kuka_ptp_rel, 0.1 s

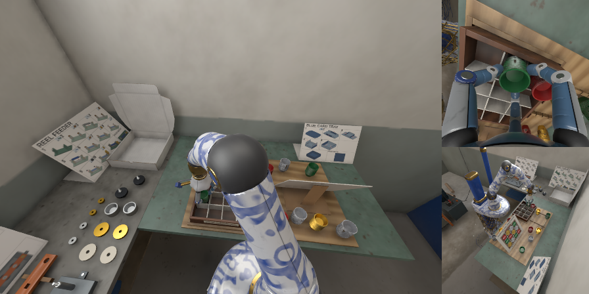R joints -50 29 -15 110 11 42 38, 399 271 906, 0 0 -100, 99 -14 0, 45, tips 0 -31 146, 26 15 146, -27 15 146. Torso joints 537. Base. Camera 23 158 1566, 73 6 -68, 8 -100 0

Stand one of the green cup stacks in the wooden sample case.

PTP_REL {A1 0.04, A2 0.11, A3 0.03, A4 -0.01, A5 0.03, A6 -0.09, A7 -0.04}
GRIP(46.1)
SET_thumb({thumb_x 0.0, thumb_y -2.7, thumb_z 0.6})
SET_index({index_x 3.3, index_y 2.1, index_z 0.6})
SET_middle({middle_x -3.1, middle_y 1.6, middle_z 0.6})
